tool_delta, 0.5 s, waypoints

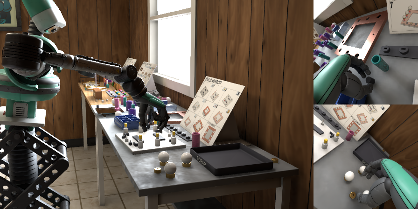R -16 306 1173, 0 100 0, 90 0 44, 43, tips 15 18 124, 24 76 126, 6 76 125, -10 40 66, -21 39 60. L -47 430 1745, 0 100 -1, -39 0 -92, 20, tips 15 -29 124, 24 -65 125, 6 -64 125, -10 -40 66, -21 -39 60. Base. Camera 1222, 0 19 98, 100 1 0

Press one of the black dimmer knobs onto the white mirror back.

R500500500500500500499t500500500m500500500r500500499l500500500 L500500504500500500488t500496500i500508500m500506500r500500500l500500500 B500500500
